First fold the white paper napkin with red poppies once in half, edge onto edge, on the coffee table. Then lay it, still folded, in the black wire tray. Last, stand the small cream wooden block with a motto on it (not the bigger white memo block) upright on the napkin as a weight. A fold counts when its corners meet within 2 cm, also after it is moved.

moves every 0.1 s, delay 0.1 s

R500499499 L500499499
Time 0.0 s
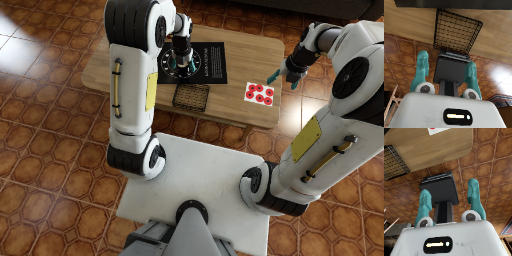C570 R585635342500600500597500476072e562545277 L494656378500600500597500477072e479557316

R501504502
R502511506501500500500
R505524514
R508535520502500499500
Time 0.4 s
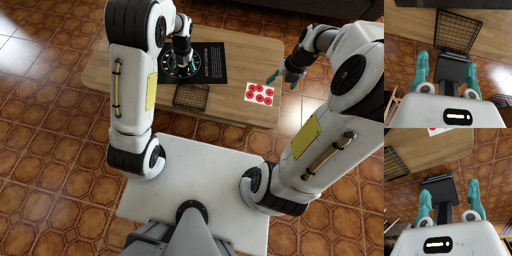C570 R586640344500600500597500476072e564547281 L494656378500600500597500477072e480557316

R510544526502501499500
R510548529503501499500
R510550530503501499500
R510551530504500499500
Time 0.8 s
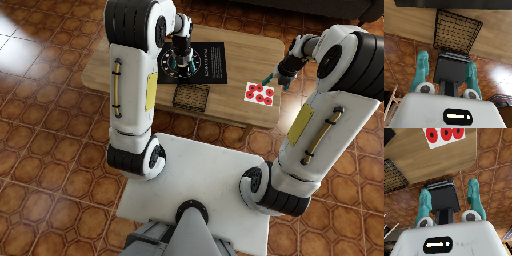C570 R590658355501600502597500475072e568557295 L494656377500600500597500477072e479556316

R511551530504500499500
R511551530504500499500
R511551530503501499500
R510551531504501499500
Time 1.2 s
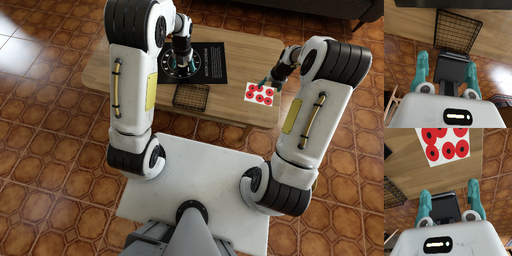C570 R594677366502600505597500475072e573574307 L494656377500600500597500477072e479556316

R510550530
R509548529504500499500
R508540524
R506530518503500499500
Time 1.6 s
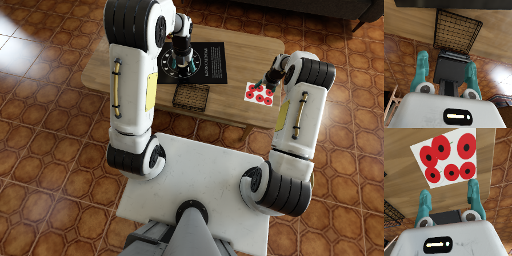C570 R597696377502600508597500474072e575595314 L494656377500600500597500477072e479556316

R504518511
hold
hold
hold
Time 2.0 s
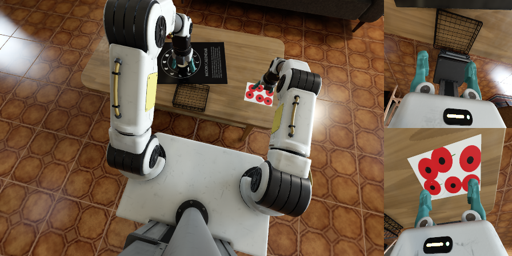C570 R599701380503599510597500474072e576601315 L494656377500600500597500477072e479556316

hold
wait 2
R500498499
hold
hold
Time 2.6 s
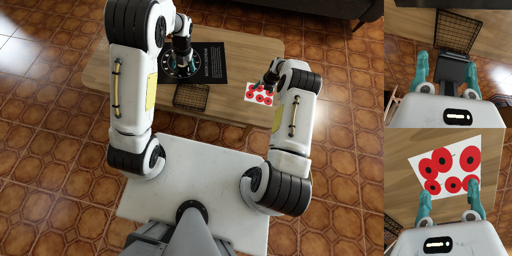C570 R599700380503599510597500474072e576601315 L494656377500600500597500477072e479556316

hold
R499505500
R500512500
R500519499
R500522499
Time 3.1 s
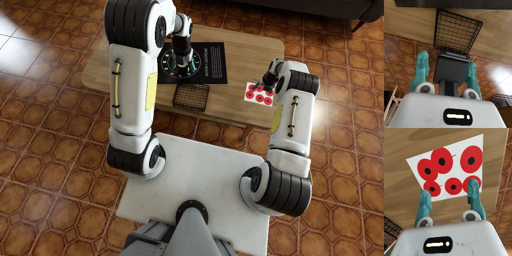C570 R599704380503599510597500474072e576605316 L494656377500600500597500477072e479556316

R500520499
R500516500
R500512500
R499510499
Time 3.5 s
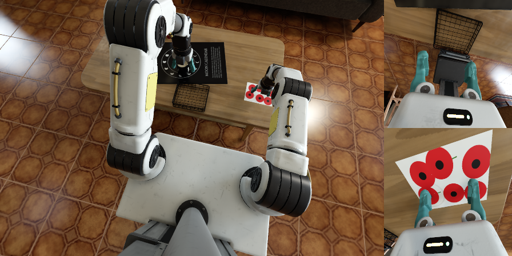C570 R599711380503599510597500474072e576612315 L494656377500600500597500477072e479556316

hold
R500502499
hold
hold
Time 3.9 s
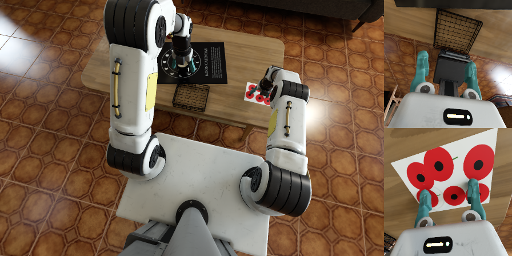C570 R599713380503599510597500474072e576614315 L494656377500600500597500477072e480556316

R500500499500500500490
R500499499500500500490
R500499499500500500490
hold
R500498499500500500490
R500499499500500500492
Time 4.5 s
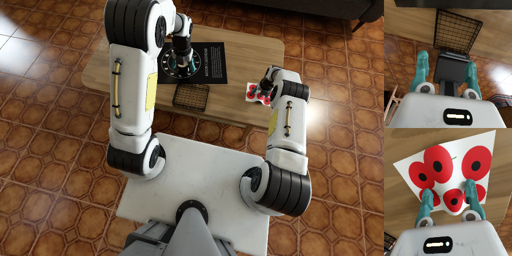C570 R599712380503599510597500474061e576613315 L494656377500600500597500477072e480556316

hold
R499500499500500500493
hold
R499500499500500500492
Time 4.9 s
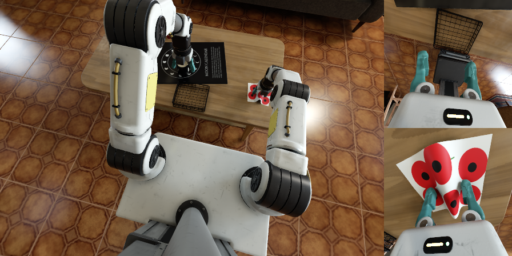C570 R599712380503599510597500474048e576613315 L494656377500600500597500477072e480556316

hold
R500500498500500500496
hold
R500499499500500500496
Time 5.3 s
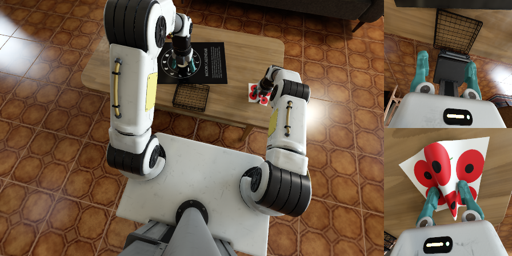C570 R599712380502599510597500474037e576613315 L494656377500600500597500477072e479556316

hold
R500499499500500500497
R500497499500500500490
R500495499
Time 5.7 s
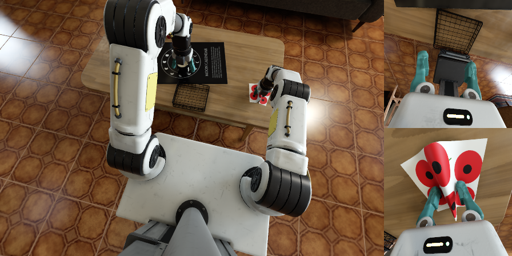C570 R599712380502599510597500474024e576613315 L494656377500600500597500477072e479556316

R500491500500500500506
R499488499
R499483499
R500480499500500500492
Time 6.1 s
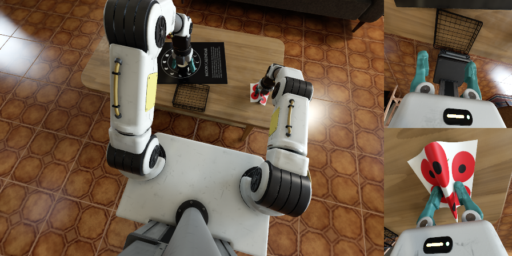C570 R598708380502599510597500474029e576608315 L494656377500600500597500477072e479556316

R500476500501500500490
R500474499501500499490
R496475498502496497490
R492479497503491493490
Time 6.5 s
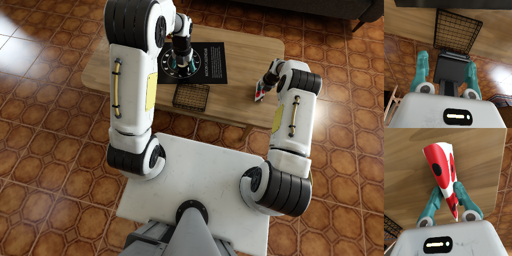C570 R598699380504599512597499476018e576599315 L494656377500600500597500477072e479556316

R486488495506484488495
R482495493509478484490
R477499491512473480497
R474500491513470477500
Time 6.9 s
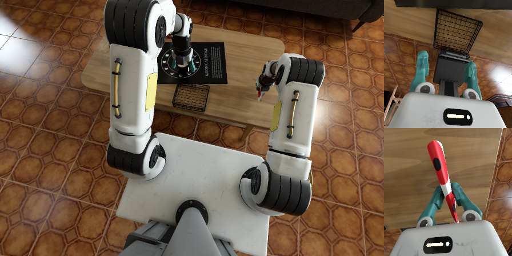C570 R592697377518595525598482500010e567588315 L494656377500600500597500477072e479556316

R472500491514468476505
R472500491514468476500
R472500491514468476500
R471499492514469476500
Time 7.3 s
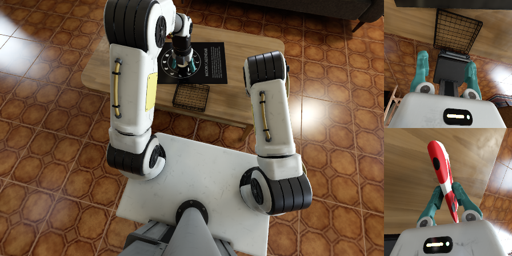C570 R582697374529581551580450533015e539589315 L494656377500600500597500477072e480556316

R471499492514469476500e427541480
R471498492515469476500
R473499492514470477500
R476499493513473479500
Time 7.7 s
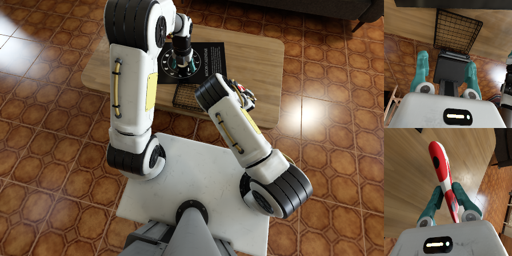C570 R571696371524561575544424547015e515604306 L495656377500600500597500477072e480557316

R479500493511477483500
R483501494509481486500
R488501495507487490500
R492501497505491493500
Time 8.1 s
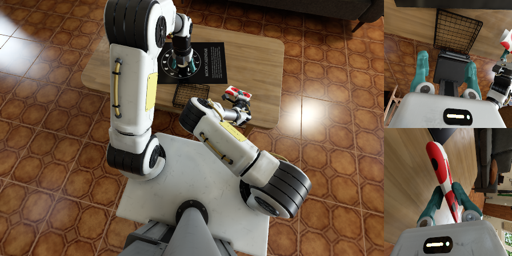C570 R564696369514548587516412546015e507617299 L495656377500600500597500477072e480557316

R496500498
hold
hold
R500500499500500500500
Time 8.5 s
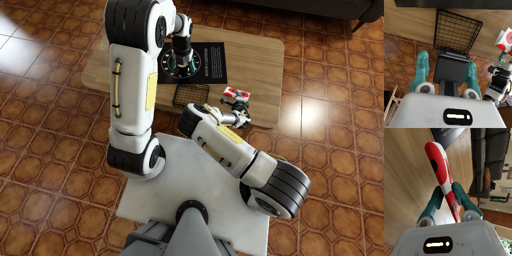C570 R563696369511545588511411544015e506619298 L495656377500600500597500477072e480557316

hold
hold
hold
hold
R501500499
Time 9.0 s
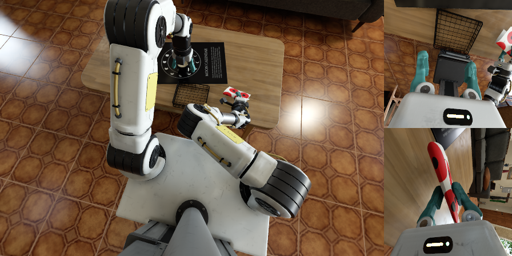C570 R563697369511545588511411544015e506619298 L495656377500600500597500477072e480557316

hold
hold
hold
hold
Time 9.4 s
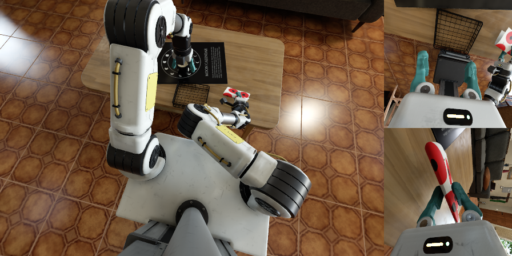C570 R563697368511545588511411544015e506619298 L495656377500600500597500477072e480557316

hold
R499504495
R497510490
R496515484499500500500e499505498
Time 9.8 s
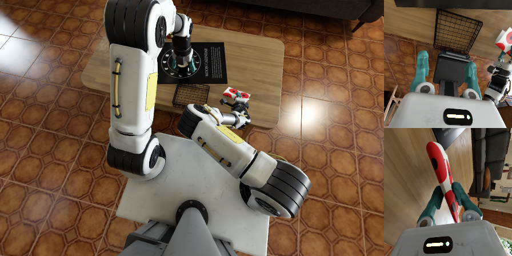C570 R563699367511545588511411544015e506620297 L495656377500600500597500477072e480557316

R496515482498500500500
R496517481495500501500
R495517482492500502500
R496515485488500503500
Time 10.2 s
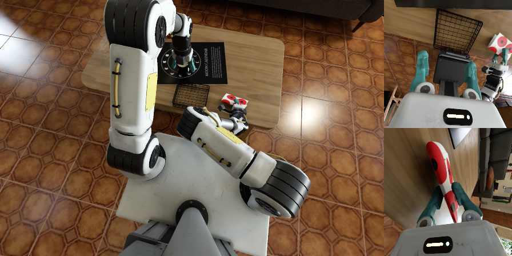C570 R561705360511551586512414549015e506621297 L495656378500600500597500477072e480557316

R497513489485500504510
R498509492479501505500
R498507493472502506523
R498504492464502507500
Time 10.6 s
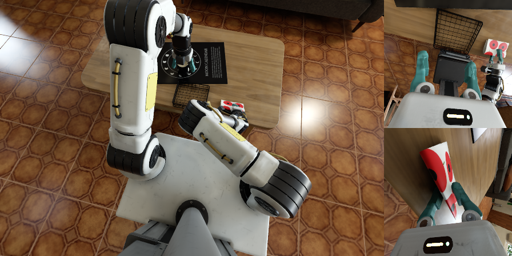C570 R560709357508571570518430569016e509612302 L495656378500600500597500477072e480557316

R499503490460503507534
R498505485463502505500e577440533
R498506482469501503500e588454525
R498505482478500501500e597470517
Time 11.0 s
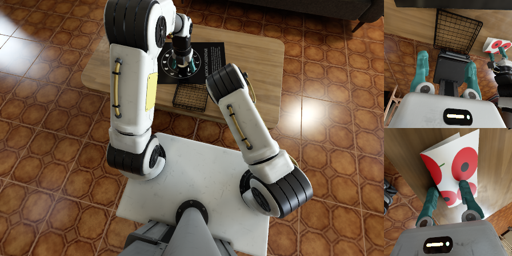C570 R559710354505595531524469592045e534589313 L495656377500600500597500477072e480557316

R498501487485500500497e607485507
R499495493488500501500e609498496 L500499500
R500488499488500503500 L500499500
R501486502487501505500
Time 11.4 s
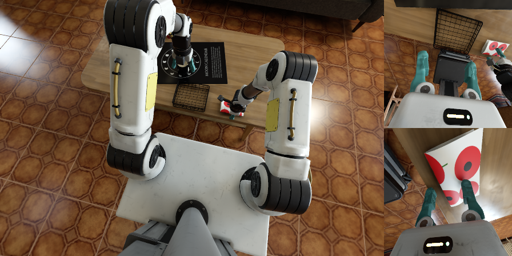C570 R559709351505599513524486596050e571586314 L494656378500600500597500477072e479557316

R500488501488500505500
R499493501492500503500
R499496500
hold
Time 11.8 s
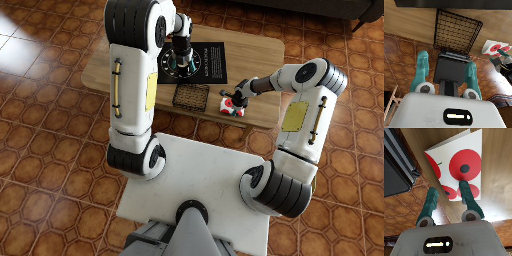C570 R559706352501600502524498597042e580589311 L494656378500600500597500477072e479557316

hold
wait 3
R501499502500500500475
R501499504
R502500507501500500500
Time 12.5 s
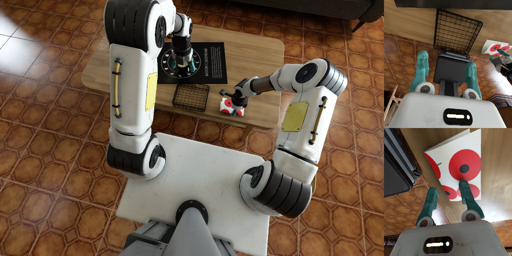C570 R559706352501600502524498597041e581590311 L494656377500600500597500477072e480557316

R502501508
R501505505
R500509502501500500500
R500513500
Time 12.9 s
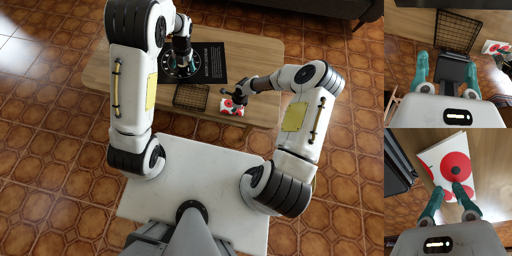C570 R559708354500600503524497597017e581592312 L494656377500600500597500477072e479557316

R500515500
R500513499
R500508499
hold
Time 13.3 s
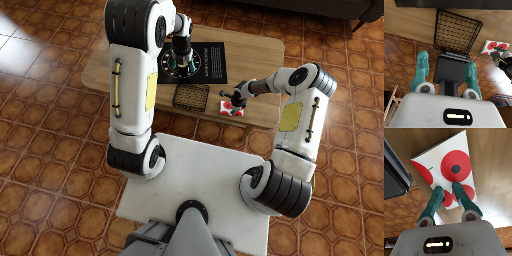C570 R559712354501600503524497597016e580596313 L494656378500600500597500477072e480557316

R500500500
R500493498
R499485496500501500500
R499475494500503500500
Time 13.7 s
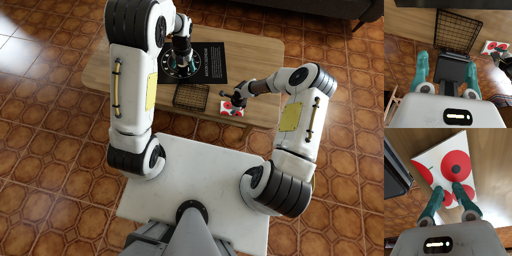C570 R559710354501600503525497597017e580593313 L494656377500600500597500477072e479557316

R498471493500507500500
R498476493500516500500
R498485493500525501500e497485496
R499491493499533501500e495490498
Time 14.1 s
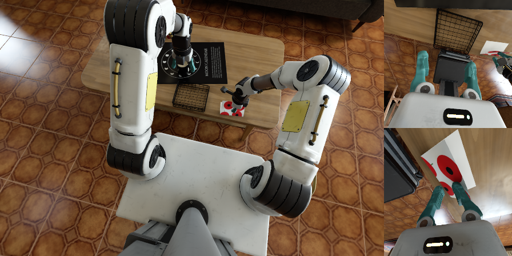C570 R559701351501600503542497591017e579585311 L494656377500600500597500477072e480557316

R500492492499538501512e493490499
R499493493499543501500e490490500
R498495494499546501530e488492501
R499499497499545501500e488496502
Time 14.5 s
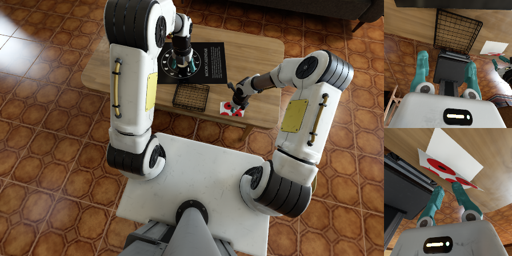C570 R559699349501600502583499556031e576581310 L494656378500600500597500477072e480557316

R500502498499542501530
R500502500500537501500
R500502500500533500509
R500501500500527500500
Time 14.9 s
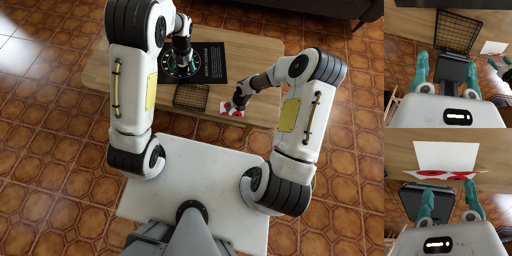C570 R558700349500600501600500508068e571580311 L494656377500600500597500477072e479557316

R500501499500521500504
R500501499500515501500
R500500499500510500500
R500500500500505500500
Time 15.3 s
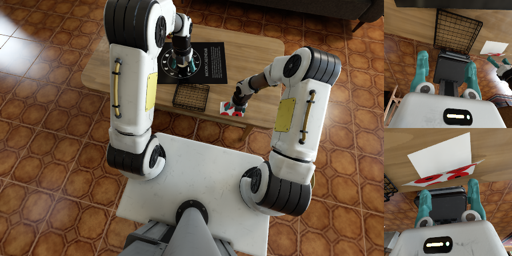C570 R559701349500600500599500485072e569580312 L494656377500600500597500477072e480557316

R499499500500502500500
hold
R500499499
hold
R499502499500499500500
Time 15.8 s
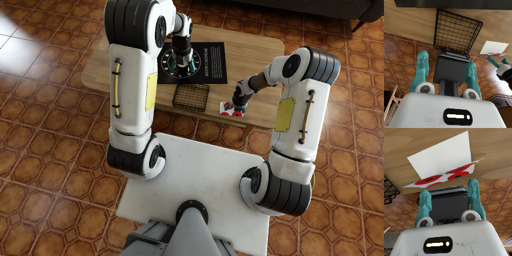C570 R558701349500600500599500483072e569580312 L494656377500600500597500477072e480557316

R498508499500497500500
R497513499500495500500
R497517498500496500500
R498517499500497500500
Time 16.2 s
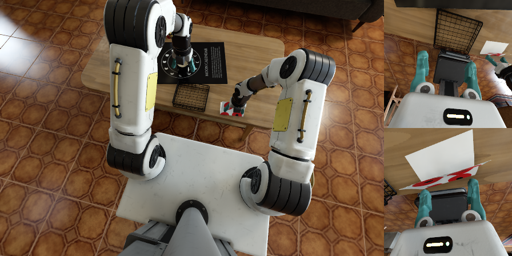C570 R557705349500600500599500488072e569584313 L494656377500600500597500477072e480557316

R499518499
R500517499
R500516499
R500511499
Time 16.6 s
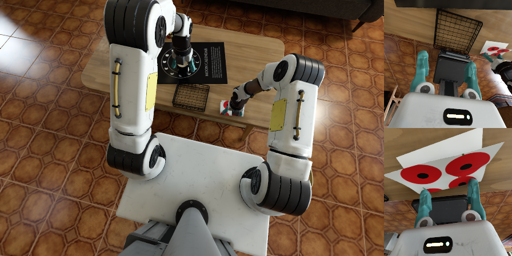C570 R557712348500600499599500489072e568590315 L494656377500600500597500477072e480556316

R500505500
R500501500
R500496500
R501490504
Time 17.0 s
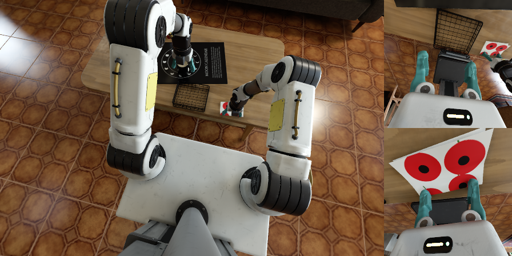C570 R557712348500600500599500489072e568590316 L494656378500600500597500477072e480557316

R501485511e508495497
R501486513
hold
R501497503
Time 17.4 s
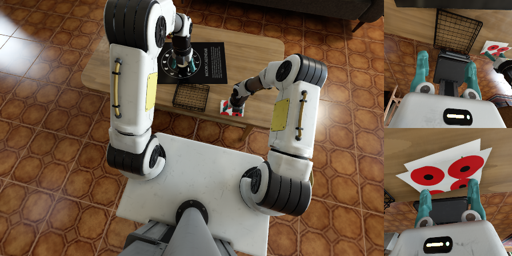C570 R558708352500600500599500489072e570588315 L494656377500600500597500477072e480557316

hold
hold
hold
hold
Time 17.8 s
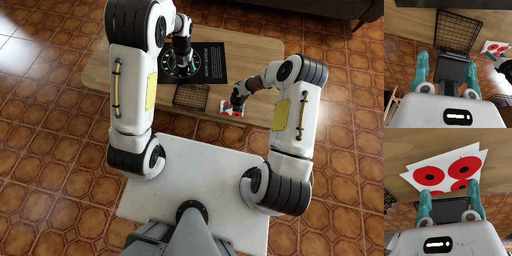C570 R558708352500600500599500489072e570588315 L494656377500600500597500477072e480557316

R500499495501500500473
R500499491
R499500487500499500500
R499503487
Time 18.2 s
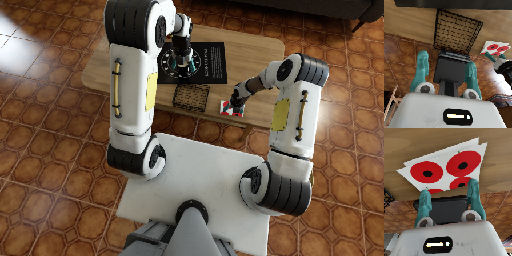C570 R558708350500600500599500489071e569587314 L494656377500600500597500477072e480557316

R499506490
R499509493
R499510497
R499511498
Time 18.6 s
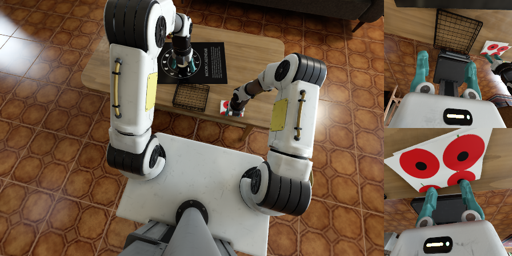C570 R557712347500600500599500490045e568589315 L494656377500600500597500477072e480557316

hold
R500504499
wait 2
R500499499
R500493500500500500515
